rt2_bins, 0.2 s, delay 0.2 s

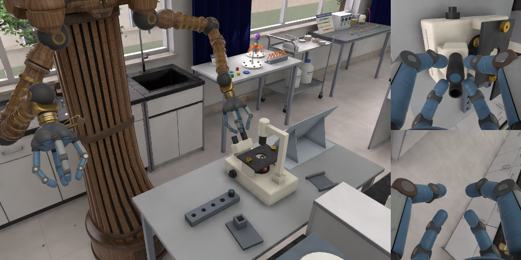R 623 -519 469, 67 -21 -71, -20 -98 10, 50, tips 0 -35 179, 35 0 179, 0 35 179, -35 0 179. L 601 425 218, 56 -12 -82, 71 57 40, 44, tips 0 31 178, 32 0 179, 0 -32 178, -31 -1 179. Base. Camera 1412 -750 1073, -60 61 -52, 72 70 -2

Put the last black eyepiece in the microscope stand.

0 127 128 128 128 128 128 190 128 128 128 128 128 128 128 128 128 128 128 128 134 113 156 129 130 128 196 128 128 128 128 128 128 128 128 128 128 128 128 128 128 128
